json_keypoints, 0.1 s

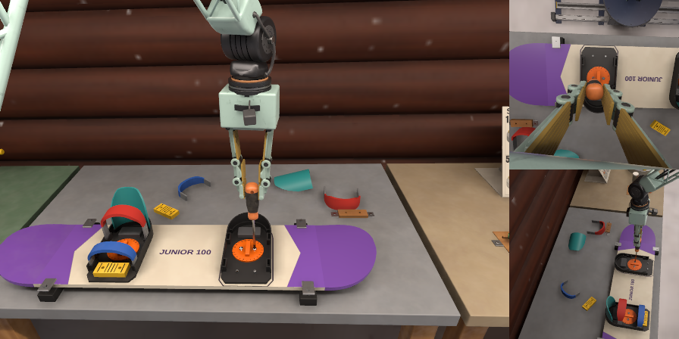R 622 -319 243, -7 1 -100, 11 99 1, 32. Camera -93 -367 717, 86 5 -51, 4 -100 -3
{"arm": {"points": [629.9, -320.7, 362.7, 619.1, -344.9, 242.8, 625.0, -293.3, 243.1]}}

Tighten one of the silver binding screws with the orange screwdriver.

{"arm": {"points": [628.1, -320.2, 355.7, 617.3, -336.4, 235.9, 625.3, -300.4, 236.0]}}
